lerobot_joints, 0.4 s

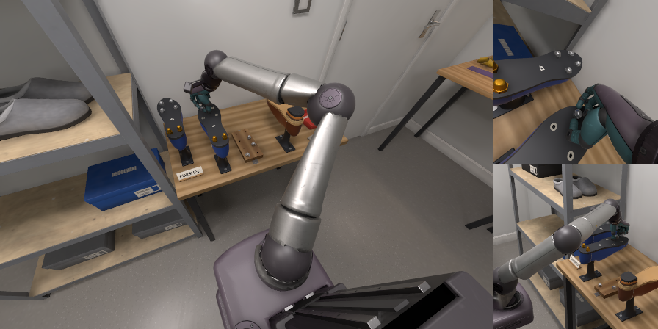R joints 44 52 78 77 -53 53 3, 659 32 166, -1 -2 -100, 90 43 -2, 12, tips 17 27 106, 17 66 107, 6 43 67, -9 41 59, -21 39 54. Torso joints 508. Base. Camera 10 123 626, 56 -25 -79, -40 -91 0
{"j1.pos": 44.4, "j2.pos": 51.6, "j3.pos": 78.4, "j4.pos": 77.0, "j5.pos": -52.8, "j6.pos": 53.4, "j7.pos": 3.5, "grip.pos": 13, "thumb_x.pos": 17.2, "thumb_y.pos": 27.4, "thumb_z.pos": 106.3, "index_x.pos": 17.4, "index_y.pos": 66.4, "index_z.pos": 107.3, "middle_x.pos": 6.1, "middle_y.pos": 43.2, "middle_z.pos": 67.0, "ring_x.pos": -9.2, "ring_y.pos": 40.9, "ring_z.pos": 58.8, "little_x.pos": -21.1, "little_y.pos": 39.2, "little_z.pos": 54.2, "t1.pos": 508.3, "forward.pos": 0.0, "left.pos": 0.0, "turn_left.pos": 0.0}

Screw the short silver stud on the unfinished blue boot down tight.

{"j1.pos": 40.6, "j2.pos": 66.3, "j3.pos": 90.8, "j4.pos": 61.1, "j5.pos": -45.8, "j6.pos": 73.1, "j7.pos": -41.1, "grip.pos": 5, "thumb_x.pos": 17.2, "thumb_y.pos": 32.4, "thumb_z.pos": 106.3, "index_x.pos": 17.4, "index_y.pos": 62.2, "index_z.pos": 107.6, "middle_x.pos": 6.1, "middle_y.pos": 43.2, "middle_z.pos": 74.0, "ring_x.pos": -10.2, "ring_y.pos": 39.9, "ring_z.pos": 65.8, "little_x.pos": -21.2, "little_y.pos": 39.2, "little_z.pos": 59.2, "t1.pos": 508.2, "forward.pos": 0.1, "left.pos": -0.1, "turn_left.pos": 0.0}
